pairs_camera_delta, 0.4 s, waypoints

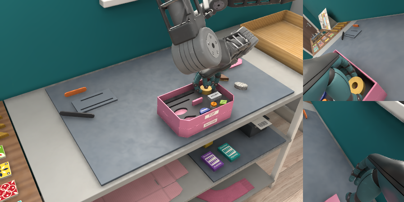R 154 -268 1371, 0 77 64, -89 -29 34, 25, tips 15 26 124, 23 66 125, 6 67 125, -10 40 66. L 207 -50 1188, -1 77 64, 98 -13 16, 37, tips 15 -21 124, 24 -74 125, 6 -73 125, -10 -43 56. Base. Camera 1560, 0 -77 -64

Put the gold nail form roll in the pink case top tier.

R: position x=+0 y=+0 z=+0 grip=+1 thumb thumb_x=+0 thumb_y=+0 thumb_z=+0 index index_x=+0 index_y=+0 index_z=+1 middle middle_x=+0 middle_y=+0 middle_z=+0 ring ring_x=+0 ring_y=+0 ring_z=+0 | L: position x=+0 y=+2 z=+1 rotation rx=-0.1 ry=+0.1 rz=+0.0 grip=-15 thumb thumb_x=+0 thumb_y=-3 thumb_z=+0 index index_x=+0 index_y=+2 index_z=+0 middle middle_x=+0 middle_y=+1 middle_z=+0 ring ring_x=+0 ring_y=+0 ring_z=+0 | base forward=+0 left=+0 turn_left=+0.0
